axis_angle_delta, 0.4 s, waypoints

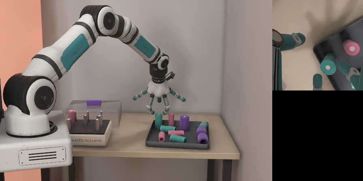R 611 518 96, 14 40 -91, -31 -85 -42, 74, tips 0 -45 147, 112 -36 130, 27 36 147, -26 36 146, -113 -37 129. Base. Camera 84 -1135 554, 24 95 -22, 97 -25 0

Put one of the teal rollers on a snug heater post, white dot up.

position: 0.0 0.2 -2.2; rotation: 0.76 -0.64 0.08 0.1; gripper: 7.0; thumb: 0.0 0.2 0.0; index: 0.1 -0.1 -0.1; middle: -0.1 -0.1 0.0; ring: 0.0 -0.1 0.0; little: 0.0 0.1 0.0
base: 0.0 0.0 0.0
